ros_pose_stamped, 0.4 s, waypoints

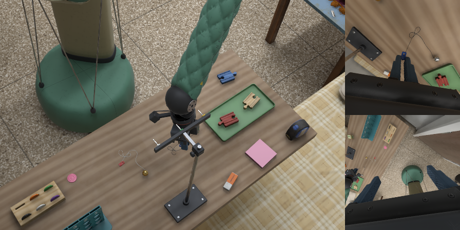R 792 63 579, 0 0 -100, 0 -100 0, 110. L 694 570 94, 16 15 -98, -98 17 -13, 9. Camera 1319 545 1312, -51 -2 -86, -13 99 5
right_pose: {position: {x: 0.7916, y: 0.0625, z: 0.5791}, orientation: {x: 1.000, y: 0.000, z: -0.001, w: 0.001}}
right_gripper: {position: 0.1100}
left_pose: {position: {x: 0.6942, y: 0.5705, z: 0.0944}, orientation: {x: -0.644, y: 0.757, z: 0.007, w: 0.111}}
left_gripper: {position: 0.0088}

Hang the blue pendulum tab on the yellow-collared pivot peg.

right_pose: {position: {x: 0.7908, y: 0.0647, z: 0.5794}, orientation: {x: 1.000, y: 0.000, z: -0.001, w: 0.001}}
left_pose: {position: {x: 0.6665, y: 0.5789, z: 0.1372}, orientation: {x: -0.472, y: 0.863, z: 0.052, w: 0.173}}
left_gripper: {position: 0.0000}
